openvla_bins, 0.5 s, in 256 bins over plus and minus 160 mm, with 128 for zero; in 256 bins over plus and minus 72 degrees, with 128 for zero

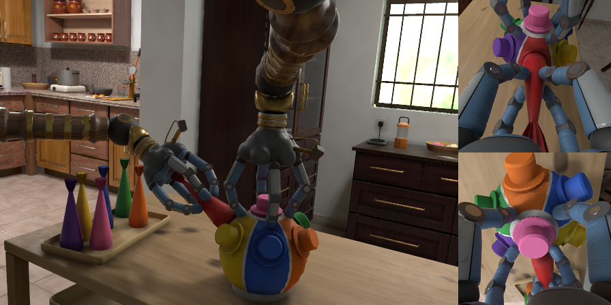R 77 124 890, -6 98 19, -100 -4 -9, 80, tips 0 -50 179, 53 -2 178, 2 50 178, -50 -2 178. L -57 108 963, 74 59 -31, 5 -51 -86, 30, tips 0 23 178, 24 0 178, 0 -26 178, -25 0 178. Camera 466, 6 -98 -19

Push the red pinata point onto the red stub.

133 120 124 128 128 128 117 128 121 129 135 128 129 129 137 129 120 128 129 123 126 132 128 128 128 48 128 138 132 141 128 134 128 113 134 114 128 134
